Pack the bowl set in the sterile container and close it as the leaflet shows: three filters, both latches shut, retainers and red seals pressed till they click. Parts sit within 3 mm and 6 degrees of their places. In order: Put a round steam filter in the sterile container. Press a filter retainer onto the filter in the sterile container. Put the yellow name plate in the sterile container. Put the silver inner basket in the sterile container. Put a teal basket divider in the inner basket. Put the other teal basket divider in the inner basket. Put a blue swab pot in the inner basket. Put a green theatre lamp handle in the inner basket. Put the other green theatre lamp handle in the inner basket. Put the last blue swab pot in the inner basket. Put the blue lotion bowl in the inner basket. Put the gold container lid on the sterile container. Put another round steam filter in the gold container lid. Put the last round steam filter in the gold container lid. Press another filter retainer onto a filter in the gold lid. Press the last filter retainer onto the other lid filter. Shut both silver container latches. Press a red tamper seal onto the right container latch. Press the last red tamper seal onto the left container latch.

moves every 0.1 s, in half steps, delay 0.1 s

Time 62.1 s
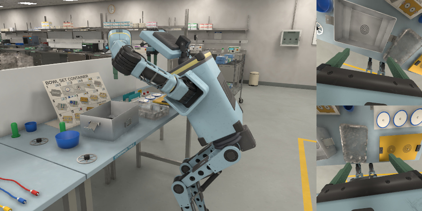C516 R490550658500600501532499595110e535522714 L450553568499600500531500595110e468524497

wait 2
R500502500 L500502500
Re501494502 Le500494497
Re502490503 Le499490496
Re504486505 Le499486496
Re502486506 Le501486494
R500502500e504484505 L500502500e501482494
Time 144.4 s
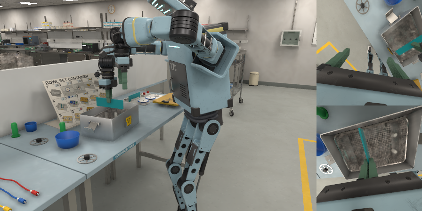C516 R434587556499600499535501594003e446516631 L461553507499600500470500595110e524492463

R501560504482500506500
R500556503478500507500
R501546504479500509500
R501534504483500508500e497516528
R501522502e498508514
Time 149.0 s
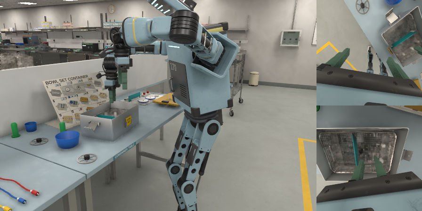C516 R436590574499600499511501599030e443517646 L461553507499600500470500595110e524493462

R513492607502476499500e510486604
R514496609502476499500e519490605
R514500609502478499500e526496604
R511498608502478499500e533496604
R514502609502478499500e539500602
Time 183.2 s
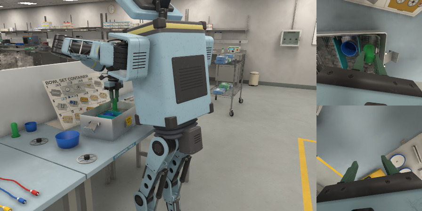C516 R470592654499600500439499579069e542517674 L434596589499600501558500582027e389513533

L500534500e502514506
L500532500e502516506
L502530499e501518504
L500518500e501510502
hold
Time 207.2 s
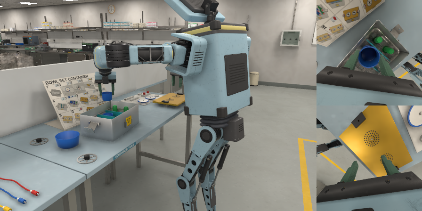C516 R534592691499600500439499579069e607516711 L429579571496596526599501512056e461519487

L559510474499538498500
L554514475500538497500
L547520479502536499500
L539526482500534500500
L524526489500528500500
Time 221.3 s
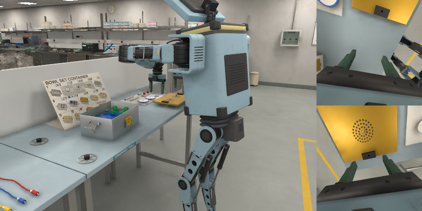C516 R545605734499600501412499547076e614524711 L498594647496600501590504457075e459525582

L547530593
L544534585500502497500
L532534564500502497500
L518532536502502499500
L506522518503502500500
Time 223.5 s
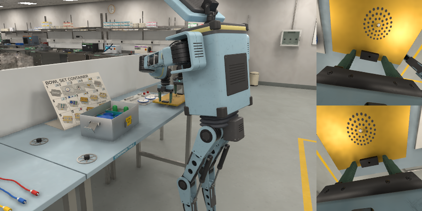C516 R545617734499600501411499546076e611530711 L512617672499600500589501454075e483540603

R500500500498500501460 L500502500500502500460
R500500500500500500460 L500500500500500500460
R500500500500500500460 L500498500500498500460
R500500500500500500490 L500498500500500500490
R500500500500500500490 L500498500500500500490
R500500500500500500490 L500500500500500500490
hold
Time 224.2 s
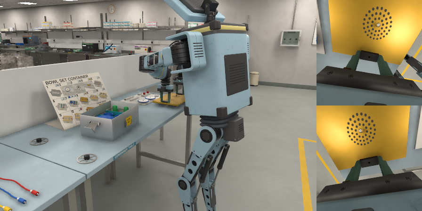C516 R545618734499600500411499546050e612530711 L512617671499600500589501454050e483540603

hold
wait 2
R500478500 L500476500
R500454500 L500452500
R499432498e514462502 L497432500
R500426490 L497426492
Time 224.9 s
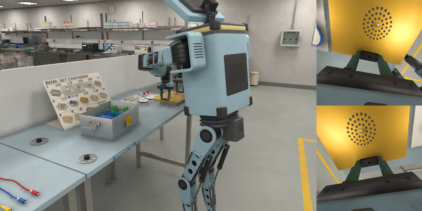C516 R545611734499600500411499546050e613528711 L512611672499600500589501454050e482538603

R497420477502502499500 L488420481500502500500
R496426462499504498500 L484424470499504498500e459454476
R491432449500504500500 L477430454500504500500e450454465
R485440435500504500500 L473440443500504500500e444460455
R483452427500504500500 L471450434500504500500e445468446
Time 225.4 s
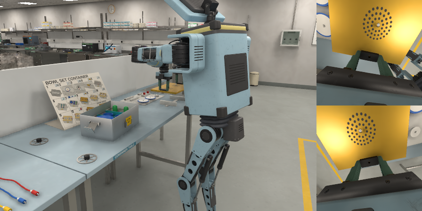C516 R544592725499600500413499549050e617519711 L508592664499600500587501451050e473526598

R481462421499504498500 L469460428499504498500e446476441
R477468419500504500500 L466468425499504498500e448478437
R477476416500504500500 L467476422499504498500e450482433
R477480416498502501500 L467480422500504500500e455486429
R479482415498502501500 L468482421500504500500e460488427
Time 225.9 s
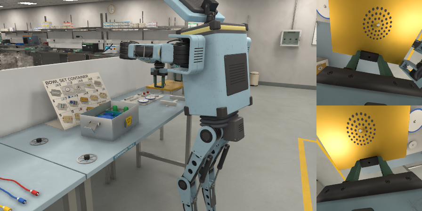C516 R538584703499600501416499554050e614514711 L500583644499600501584501446050e459520582

R478486413498502501500 L467488419499504498500e464490424
R478488413498502501500 L467490419499504498500e467492422
R476490414498502501500 L467492419e470494419
R476490417498502501500 L467490422499502498500e476494420
R482490428 L473492433499502498500e482496428
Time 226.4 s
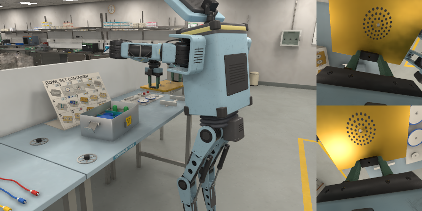C516 R532581680500600500418500557050e604511710 L491580623499600501582501443050e449517561

R487492444498500501500 L479494448e490496445
R492494471 L488496471498500501500
R497498490 L495498491
hold
hold
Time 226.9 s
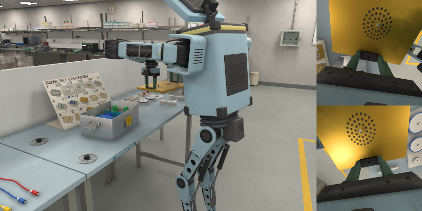C516 R530580671500600500419500559050e595510708 L488579614500600500581501441050e446516549

hold
B500502501
B502506504
B503511506
B504516509
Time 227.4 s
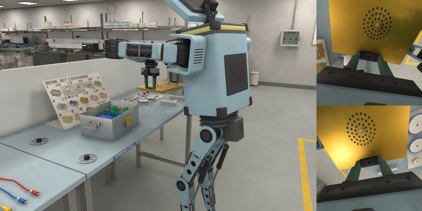C516 R528580670500600500419500558050e594510708 L487579613499600500581501442050e446516548

B505520511
B506524514
B506527515
B507530517
B508533519
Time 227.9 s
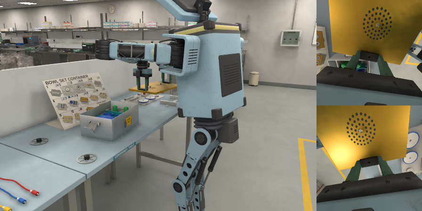C516 R513580660500600500416500554050e579510702 L474579601499600500584501446050e438516536

B509536520
B509537520
B509537521
B509538522
B509538522
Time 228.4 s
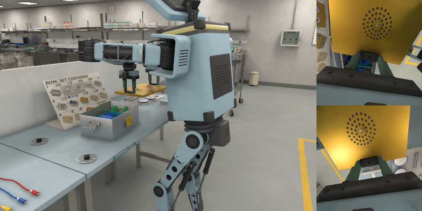C516 R490580644500600500412500548050e553510691 L456579582499600500588501453050e425516515

B508537521
B508536520
B508535520
B508532518
B507529517
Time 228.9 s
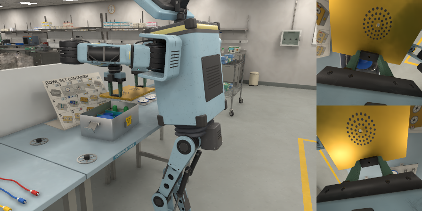C516 R469580626500600500409500541050e528510678 L440579562499600500591501460050e414516492

B506526515
B506522513
B505518510
B503514507
B502510505
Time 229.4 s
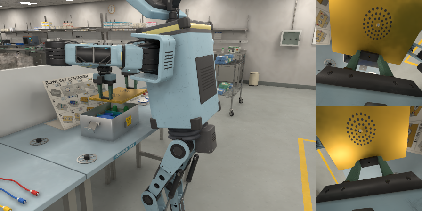C516 R456580614500600500407500536050e512510668 L430579548500600500593501464050e407516476

hold
hold
hold
hold
hold
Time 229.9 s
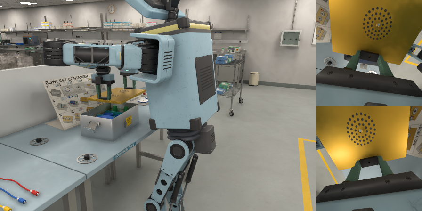C516 R455580612500600500407500536050e509510666 L430579547499600500594501465050e406516473

hold
hold
hold
R499498496500500500500 L499498496500500500500
R490500475 L490500475
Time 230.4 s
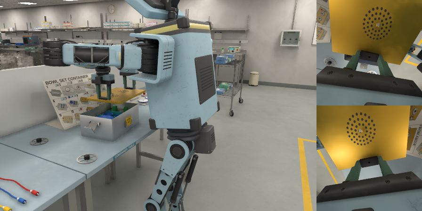C516 R455580612500600500407500536050e509510666 L429579546499600500593501464050e406516473

R479502450 L481502449
R470506429 L473508430
R469512425 L471514424
R477520442 L479522440
R486526465500498500500e467510475 L490526465500498500500
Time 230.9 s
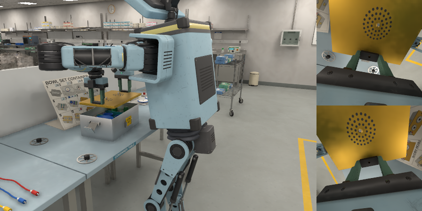C516 R449582597500600500407500536050e497512658 L423582531500600501594501465050e410518457

R495520484e483504485 L498520484
R498510494 L498510494
hold
R500500497 L500500497500500500500
hold
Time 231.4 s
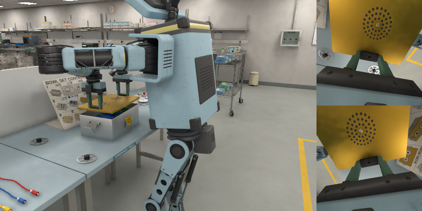C516 R447586594500600500406500535050e492513654 L422586528500600501594501465050e412520452

L500498500
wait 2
R502516499500500500500 L498518501
R502532499 L498536501500502500500
R502536499500500500500 L498538501
R500526500 L498528501e498508504
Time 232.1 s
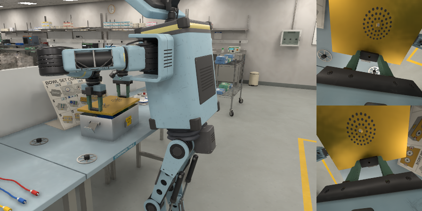C516 R448590594501600500407500536050e492516654 L422590528500600501594500465050e412522452

R500522500500500500500 L500522500e498504504
R500516500 L500518500e498504504
R500512497
L500514500
hold
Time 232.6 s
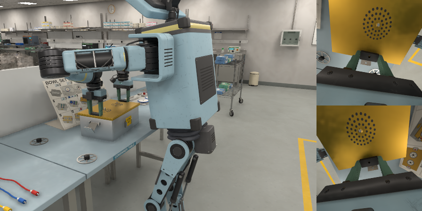C516 R448595594500600501407499536050e491519653 L422595528499600501593501465050e411524452

hold
R500498500498500501520 L500502500500500500520
hold
hold
hold
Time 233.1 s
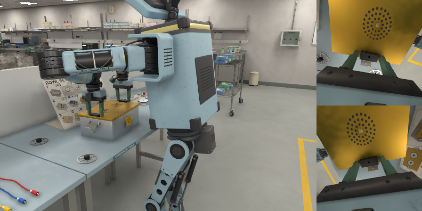C516 R448595594500600501407500536069e491519653 L422596528500600501593500464069e411524452

hold
hold
R500476500 L500478500
R501452507500502500500 L494454499500502500500
R508446537500504500500 L472442497500506500500
R516456569500508500500e552470541 L444450490500510500500
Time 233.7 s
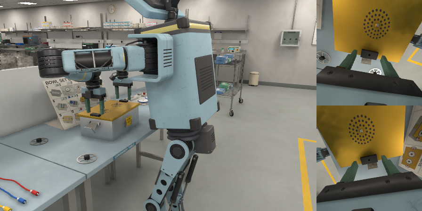C516 R447590594500600500407500536070e492516654 L421591528500600501593501464070e411522452

R521472595500510500500e569478553 L416468487500514500500
R523486607500508500538e579490552 L401488484500514500500
R524500608500506500500e581502548 L395504483500512500500
R522500610500506500500e580502541 L392508483500510500500
R526510611502508499500e576508535 L394516481500510500500
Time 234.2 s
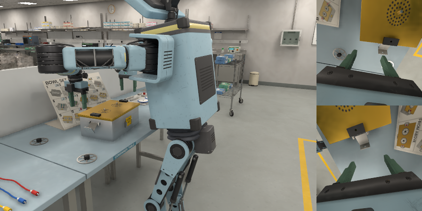C516 R453584618499600500409499542091e510512667 L399584524500600502589501454070e413519448

R525510613502506499500e573508529 L392516483501510502500
R522512610500506500500e568510523 L392516483500510503500
R524518608500506500500e562512518 L394518484498508501500
R524522608500506500500e557512514 L395516483498508501500
R524522608500506500500e549512510 L399512485500508503500
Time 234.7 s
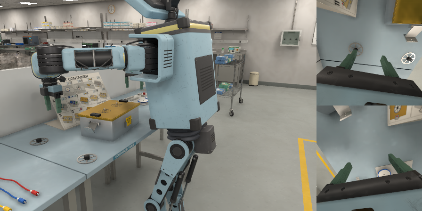C516 R460588651500600500412500548108e533515675 L368589519501600501584500446070e410521456

R523524607500506500500e542512508 L419508487501506502500
R523530607501508502500e532514505 L440506491501506502500
R523534604501508502500e524516504 L468504495
R523538601502506499500e514516502
R522550597500508500500e504522499
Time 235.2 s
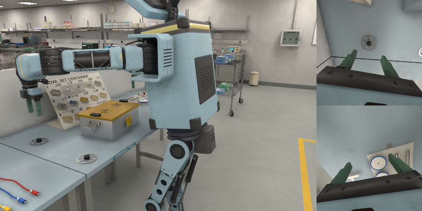C516 R465594677499600500415499553108e540518676 L352590516501600502581501441070e408523463

R519554586501508502500e496522498
R512552561501506502500
R506546531500504500500
R500528513
R499512506503502500500
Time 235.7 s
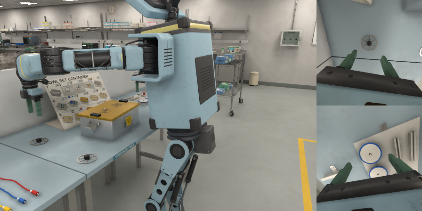C516 R470608696499600499418500558108e539524676 L352590516500600502581501441070e408523463

hold
R500502500
hold
hold
hold
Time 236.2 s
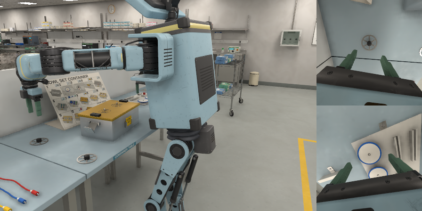C516 R470609697499600501419499559108e538525676 L352590516500600502581501441070e408523463

R499520498
R499540498
R500552500
R498550501498500501500
R500542500
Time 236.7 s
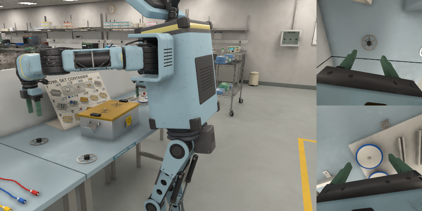C516 R469618697499600500419499559108e536528675 L352590516500600502581501441070e408523463

R500528500500500500500
R500514500
hold
hold
R500500500500500500478
hold
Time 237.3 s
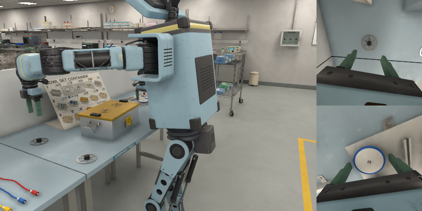C516 R469623697499600500419499559108e534532674 L352590516500600502581501441070e408523463

hold
hold
hold
hold
R500476500500500500496
R499452496e513472507
